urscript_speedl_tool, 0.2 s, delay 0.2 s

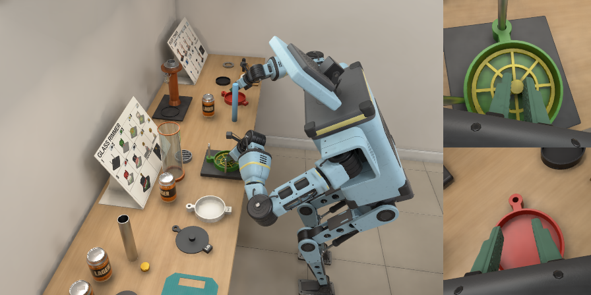R 75 1066 1840, -55 71 45, 64 1 76, 39. L 29 1096 1268, -51 78 35, 55 -1 84, 16. Base. Camera 1146, 0 63 78, 100 0 0

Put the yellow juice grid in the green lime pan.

speedl(in_tool([0.000, 0.000, 0.000, 0.00, 0.00, 0.00]), a=5) # right
rq_move(165) # right
speedl(in_tool([-0.001, -0.001, 0.002, 0.00, 0.00, 0.00]), a=5) # left
rq_move(185) # left
set_base([0.000, 0.000, 0.00])
